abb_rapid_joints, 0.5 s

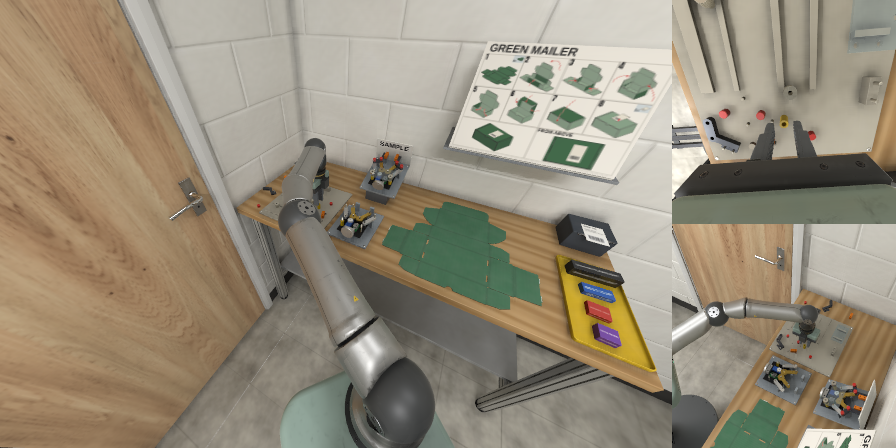R joints -15 73 -70 47 64 88 110, 736 -78 46, 0 0 -100, 66 -75 0, 26. Torso joints 479. Base. Head -21 44. Camera 9 121 627, 67 -26 -69, -36 -93 0
MoveAbsJ [-15.3,72.5,-70.2,47.1,63.9,88.3,110.4], vmax, fine, tool0;
g_MoveTo 26.4;
Set_torso [479.4];
Set_base [0.0,0.0,0.0];
Set_head [-20.9,43.9];

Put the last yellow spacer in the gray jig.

MoveAbsJ [-15.9,74.5,-70.8,48.2,65.7,86.8,109.7], vmax, fine, tool0;
Set_head [-20.7,43.8];
